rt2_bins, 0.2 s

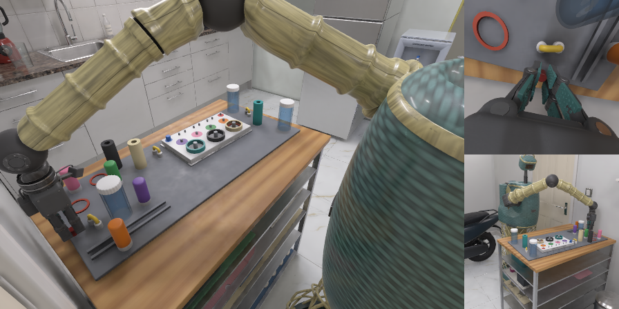R 717 322 49, 0 0 -100, -99 16 0, 13. Base. Camera 168 403 546, 47 -65 -60, -82 -57 -2

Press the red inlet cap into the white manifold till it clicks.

0 129 128 157 128 128 128 254 128 128 128
